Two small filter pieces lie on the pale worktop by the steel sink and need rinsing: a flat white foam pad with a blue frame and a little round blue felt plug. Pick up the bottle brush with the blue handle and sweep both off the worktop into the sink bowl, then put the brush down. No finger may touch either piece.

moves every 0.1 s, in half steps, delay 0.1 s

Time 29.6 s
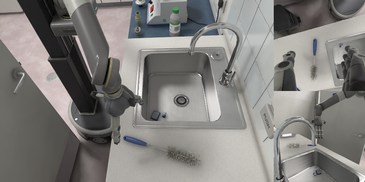C553 R473676351508600499536498593152t500408676i530591678m500591678r470591678e432568435

hold
hold
R500500500
hold
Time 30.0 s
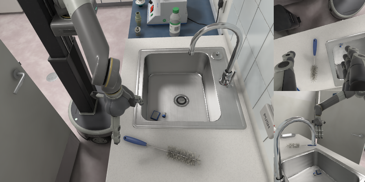C553 R473676351508600500536498593152t500408676i530591678m500591678r470591678e432568435

hold
hold
hold
hold
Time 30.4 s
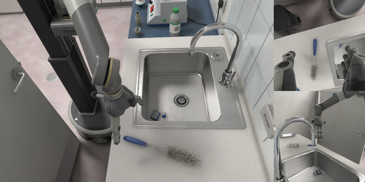C553 R473677351508600500536498593152t500408676i530591678m500591678r470591678e432569435

done
